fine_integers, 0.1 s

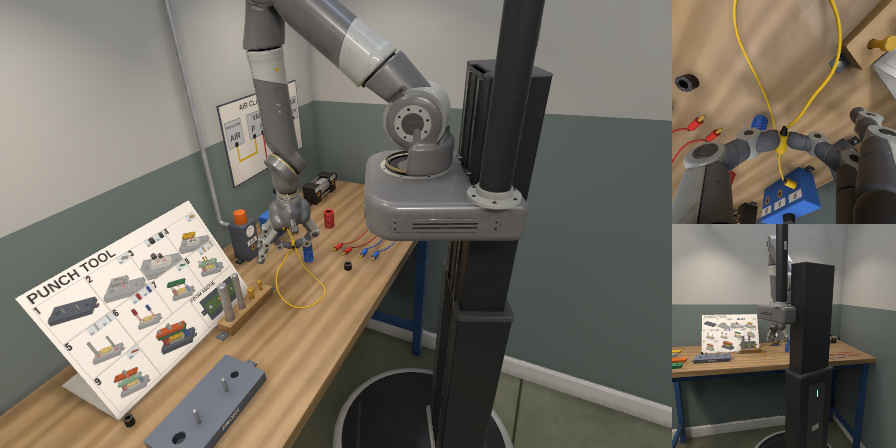R 387 -146 80, 7 -15 -99, 96 27 3, 6, tips 0 -17 157, 30 95 176, 0 13 159, -30 95 176. Base. Camera 142 784 693, 11 -86 -50, -99 -9 -6
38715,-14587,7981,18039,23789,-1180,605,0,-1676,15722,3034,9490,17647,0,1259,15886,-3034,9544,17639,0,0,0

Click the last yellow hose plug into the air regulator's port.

40468,-15670,7677,14898,25802,-693,0,0,446,14282,3034,9476,17657,0,-1887,13729,-3034,9544,17645,-9,0,-5
